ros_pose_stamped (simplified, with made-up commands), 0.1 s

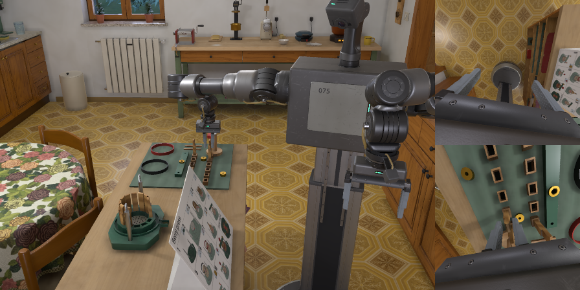R -223 -601 105, 0 0 -100, 25 -97 0, 22. L 538 108 379, 0 0 -100, 0 -100 0, 110. Base. Camera 1434 46 932, -85 -31 -42, -33 94 -2
right_pose: {position: {x: -0.2227, y: -0.6006, z: 0.1048}, orientation: {x: -0.992, y: -0.128, z: -0.001, w: 0.001}}
right_gripper: {position: 0.0220}
left_pose: {position: {x: 0.5384, y: 0.1075, z: 0.3795}, orientation: {x: -1.000, y: -0.002, z: 0.001, w: 0.001}}
left_gripper: {position: 0.1100}
base: {forward: 0.0000, left: 0.0000, turn_left: 0.000}

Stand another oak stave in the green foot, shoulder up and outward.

right_pose: {position: {x: -0.2226, y: -0.6009, z: 0.0936}, orientation: {x: -0.992, y: -0.128, z: 0.000, w: 0.001}}
left_pose: {position: {x: 0.5384, y: 0.1073, z: 0.3795}, orientation: {x: -1.000, y: -0.002, z: 0.001, w: 0.001}}
base: {forward: 0.0001, left: 0.0000, turn_left: 0.000}
